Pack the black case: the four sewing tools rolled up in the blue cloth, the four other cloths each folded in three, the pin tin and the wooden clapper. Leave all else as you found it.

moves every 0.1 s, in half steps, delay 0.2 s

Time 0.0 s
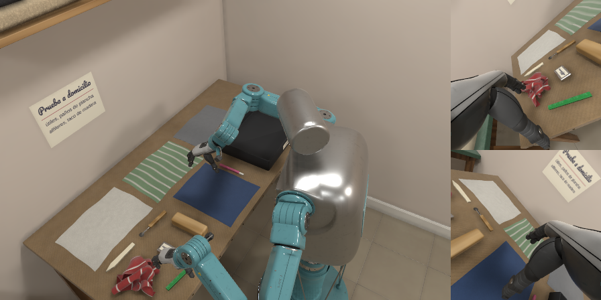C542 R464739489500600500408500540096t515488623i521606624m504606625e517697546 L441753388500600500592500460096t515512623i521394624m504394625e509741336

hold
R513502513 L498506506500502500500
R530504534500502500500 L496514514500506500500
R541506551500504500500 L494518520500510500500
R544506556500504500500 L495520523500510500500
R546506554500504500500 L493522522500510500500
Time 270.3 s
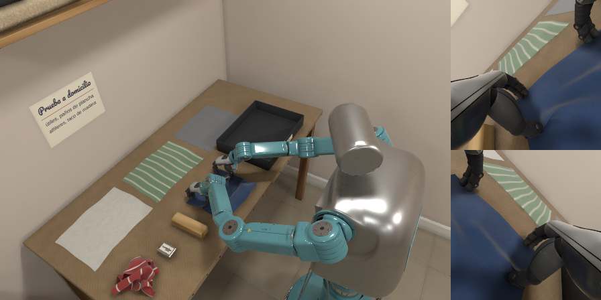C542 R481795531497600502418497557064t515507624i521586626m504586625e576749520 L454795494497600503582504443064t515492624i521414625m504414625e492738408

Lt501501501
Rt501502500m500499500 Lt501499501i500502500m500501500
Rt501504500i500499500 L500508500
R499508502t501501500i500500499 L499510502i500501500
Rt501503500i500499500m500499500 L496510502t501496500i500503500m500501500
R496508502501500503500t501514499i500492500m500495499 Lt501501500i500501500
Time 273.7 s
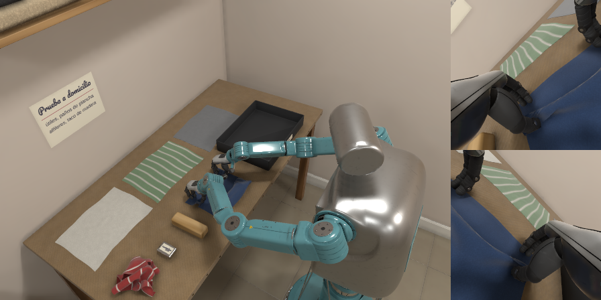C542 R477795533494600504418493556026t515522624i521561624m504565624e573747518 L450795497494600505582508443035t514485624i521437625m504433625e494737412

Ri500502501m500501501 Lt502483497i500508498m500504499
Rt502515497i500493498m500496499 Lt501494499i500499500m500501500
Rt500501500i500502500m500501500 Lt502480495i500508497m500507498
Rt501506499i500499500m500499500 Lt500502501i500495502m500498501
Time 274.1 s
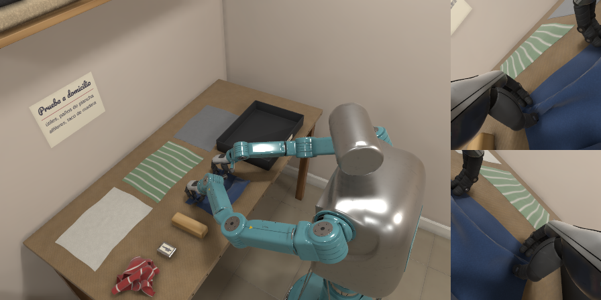C542 R477795534494600504418493556027t515522624i521563625m504565625e573747518 L450795497494600505582508443017t515472623i521444623m504437624e494738412

Rt501515497i499493498m500496499 Lt499505503i501490503m500496502
Rt500502501i500504501m500501501 Lt498510504m500495502
Rt500506499i500498499m500498499 Lt498509503
Rt499495502i501508502m500504501 Lt498510502i500498500
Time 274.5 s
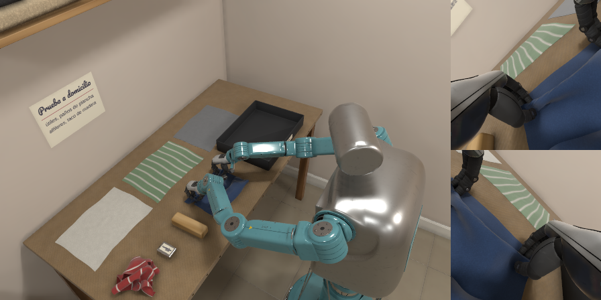C542 R477796534494600504418493556012t516532623i520556623m504561624e573747518 L450796497493600505582509443014t516466623i521438625m504436625e494738412

Ri500503501m500501501 Lt498509502i500501500m500502500
Rt500498501i500502501m500500501 L499510497497500498500
R501508503499500497500t500504499i500495499m500497499 L499508497498500496500t499506502
R501508503498500496500t500498501i500499500m500499500 L498508499498500496500t499501500i500502499
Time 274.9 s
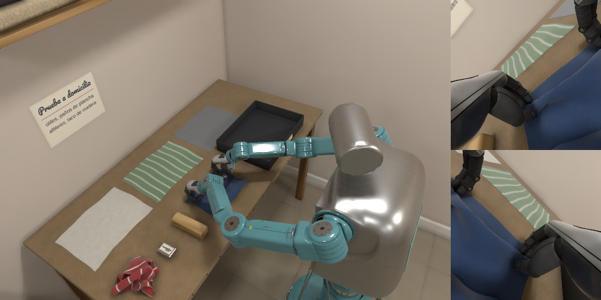C542 R477795534493600504418492556017t515532624i521563625m504564625e573747518 L449795497493600505582509443017t516467624i521435626m504436626e494738412

R498506503498502496500t500500501 L498508499498500496500t500496499i499504499m500502499
Rt500505499i500498499m500498499 L497508501t500491497i499507498m500504498
R498506503t500510497i500493498m500496499 Lt499499501i500501501m500503500
Rt501512497i500492498m500495499 L494506501t499499501i500502501m500503501
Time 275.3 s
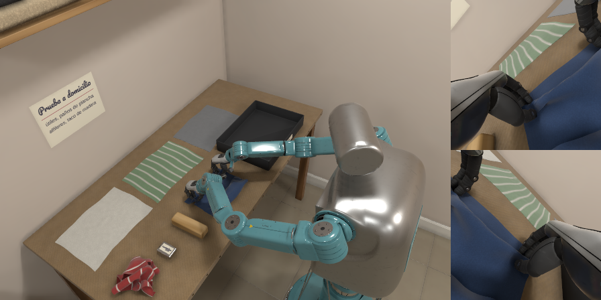C542 R476795534495600503418495557016t516532624i521561625m504563625e572746518 L450796497496600504582505443013t516466624i521439625m504438625e494737413

Lt500501500i500499500m500499500
R498502503t500506498 Lt501493498i500505498m500502499
Rt500506498i499497499m500498499 Lt501487496i500508497m500504498
Ri499496499 L497506501
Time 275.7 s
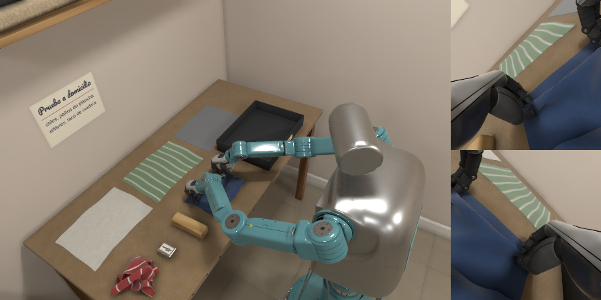C542 R476796534496600503418495557001t516540622i521555624m504558624e572746517 L449795498496600504582505443009t516465624i521441625m504440625e495737413

R497502501m500498500
Lm500501500
hold
Rt501506498i500495498
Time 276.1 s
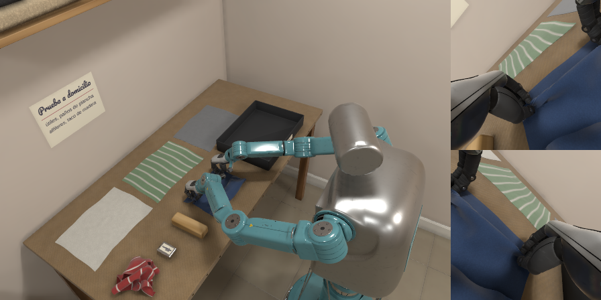C542 R476796535496600503418495557000t516540622i520555624m504556624e571746517 L449796498496600504582505443000t516459623i521445624m504444623e495737414

Rt501507498 Lm500501500
Rm500499499 L497504501
hold
Rm500499500
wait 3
R500496500 L501498498
R502490501 L501490498
R503484499 L502482497
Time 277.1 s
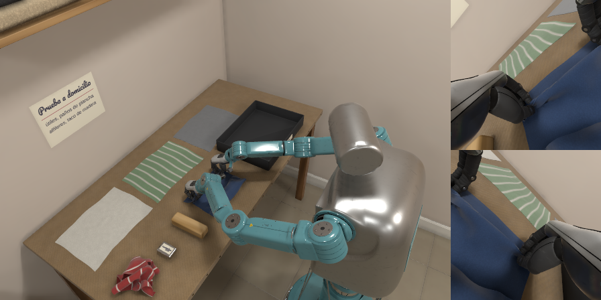C542 R476796535496600503418495557000t516541622i521555624m504555624e571746517 L449796498496600504582505443000t516459623i521445624m504445623e495737414

R504478498 L504478498t501493498
R505478496 L504480498
R502480497 L504480498i499505499
R502484497 L504482498t501493497m500501500
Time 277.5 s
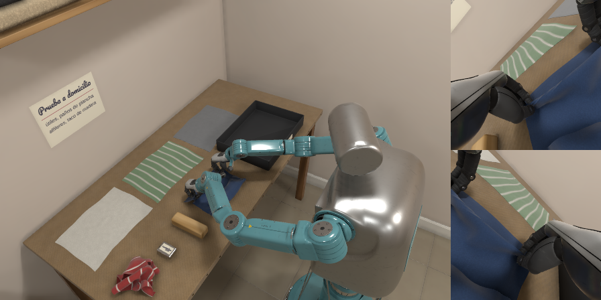C542 R477793534496600503418495557000t516541622i521555624m504555624e572746518 L449793497496600504582506443000t516459623i521445624m504445623e493736412

R503486499 L503486499t501492497i500506498
R502492501 L501492498498500499500
Lm500501500
L500500500
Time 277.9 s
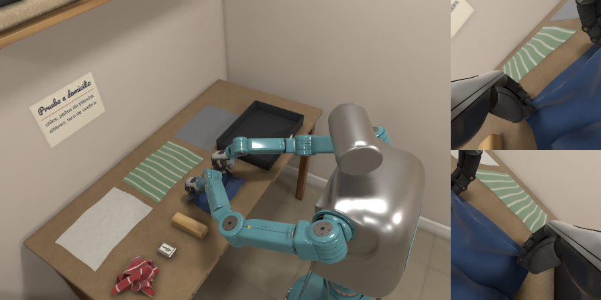C542 R477789534495600503418495557000t516541622i521555624m504555624e573745520 L450789497496600504582506443000t515458623i521444624m504446624e492735411

hold
Li499507498
hold
R501502498
hold
Rm500499500
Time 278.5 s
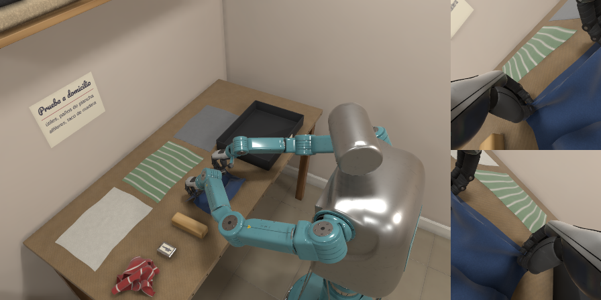C542 R477789534496600503418495557000t516541622i521555624m504555624e573745520 L450789497496600503582505443000t516458623i521445625m504446624e492735411

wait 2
Ri500494499
hold
Rt501507498i500494498
Rt501508498i499494498m500499500
hold
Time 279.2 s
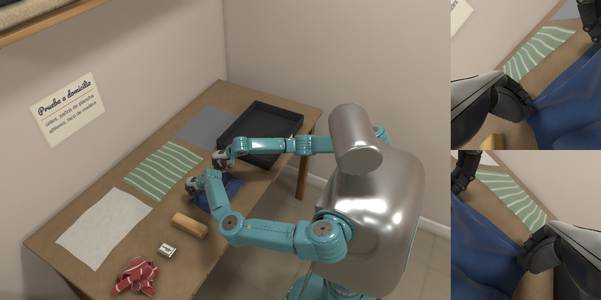C542 R477789534496600503418495557000t516541622i521554625m504554624e573745520 L450789497496600503582505443000t516458623i521445625m504446624e492735411

Ri499493497m500498499
R502498501t501508497i500492497 L501498498
R506490499 L505490496501500503500e491492489
R509482497 L510482492e487490480
R511476495501498503500 L513476487502500501500e488494475
R512472493502500504500 L515474484502500501500e489496473
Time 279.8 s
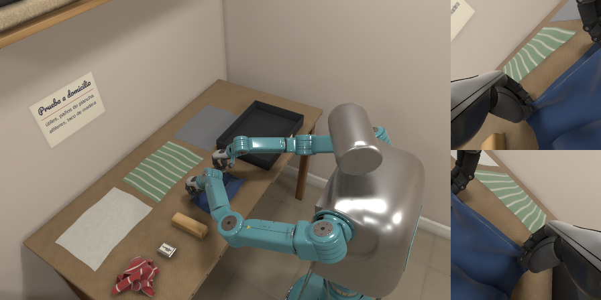C542 R478788534496600503418495557000t516542623i521555625m504554624e573746520 L451787496495600503582506443000t516458623i521445625m504446624e492734410

R514474493503500502500 L517474485502500504500e489496473
R516476491503500502500 L520476484502500504500
R519478489502500504500 L523478484502500504500
R524480485502500504500e524506518 L525480481502500504500
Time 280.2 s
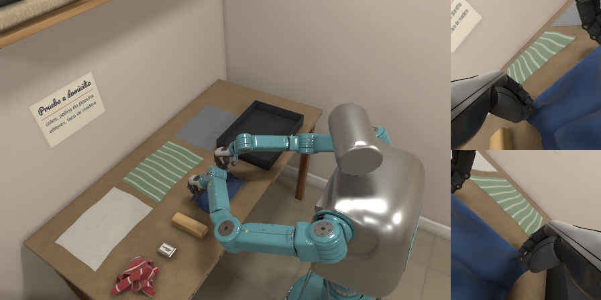C542 R481782532493600505418492557000t516542623i521555625m504554624e576746523 L454782493493600505582509443000t516458623i521445625m504446624e489733405

R529482481504500505500 L529482481504500505500
R532484478504500508500 L530486479504500505500
R533488479504500508500 L532490478504500508500
R533494479506500506500 L532492478504500508500
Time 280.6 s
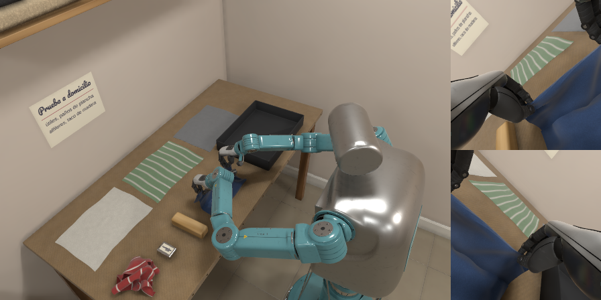C542 R486778529489599507418487556000t516542623i521555625m504554624e581748526 L460778489489599508581513444000t516458623i521445625m504446624e487733398

R532498478506500506500 L532498481506500506500
R530502479504500508500 L530502479506500506500
R530506479504500508500 L530506479504500508500e500506478
R529506481506500506500 L530506479504500508500
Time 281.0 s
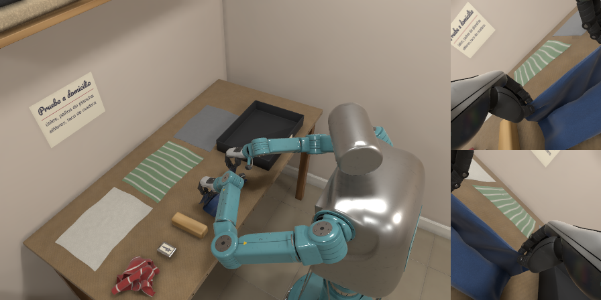C542 R493776524484598511419480556000t516542623i521555625m504553624e587752528 L466776485484598512581520444000t516458623i521445625m504446624e486735392

R528508480506500506500 L529508481504500508500
R527510482504500508500 L525510481504500508500
R523512484504500508500 L523512484504500508500
R522514486504500508500 L522516486504500508500
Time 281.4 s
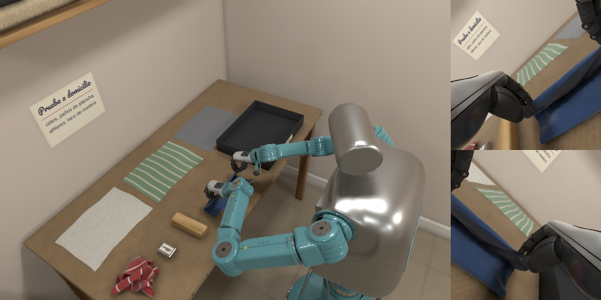C542 R499778520478596515421474555000t516542623i521555625m504553624e593756528 L472778481478596516579527445000t516458623i521445625m504446624e486738388

R522518486506500509500 L520520487504500508500
R519522486506500509500e523512501 L520522487504500508500
R515522488506500506500e522510500 L517522489504500508500
R514522493504500505500e519512496 L513522492506500506500
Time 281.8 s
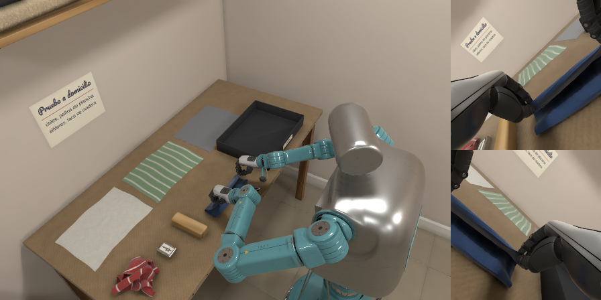C542 R503781517472594519423466554000t516542623i521555625m504553624e599760527 L476781478473594519577533446000t516458623i521445625m504446624e488741384

R513522492502500504500 L513522492504500505500
R510522492502500504500 L512522493502500504500
R506522494502500504500 L508522496502500504500t501492497
R508522496 L506522494
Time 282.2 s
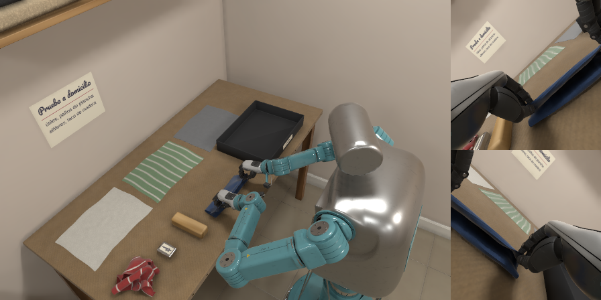C542 R506786515469593521424462553000t516542623i521555625m504553624e603762527 L479786476469592522576538447000t516458623i521445625m504446624e490745382

R505518496502500501500 L505518496502500501500
R504512498502500501500 L504512498
L503506499
Le498496503
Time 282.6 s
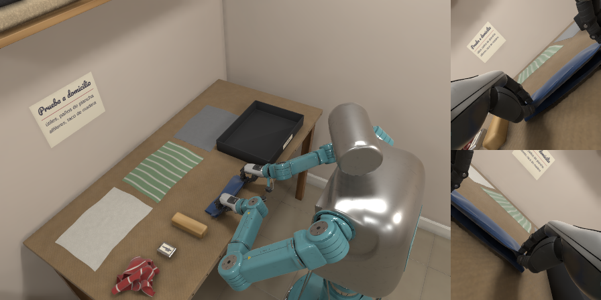C542 R507790514467592523425460552000t516542623i521555625m504553624e606764526 L480790475467592523575540448000t516458623i521445625m504446624e491748381

R500500500 L500500500
hold
hold
R501502498 L501502498m500501500
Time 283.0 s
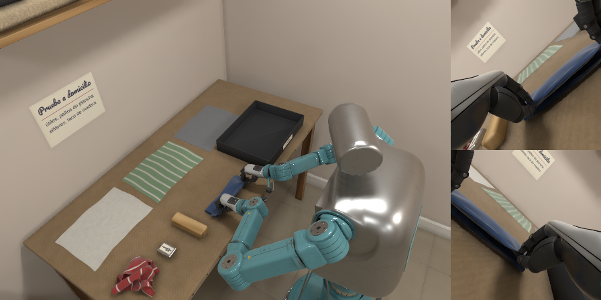C542 R507790514467592523425460552000t516542623i521555625m504553624e606765525 L480790475467592523575540448000t516458623i521445625m504446624e491748381

R504504498t500503499i499496498m500501500 L502504497t500497499i500503499m500499500
R505506496t500495501i500503500m500505501 L505506496t500505501i500497500m500495501
R505506496t500493501i500504500m500506501 L505506496t500508501i500496500
R505506496t500486502i500510501m500510501 L507506497t500514502i500490501m500491501
R505506496t500494501i500504501m500504501 L505506496t500506501i500496501m500497501
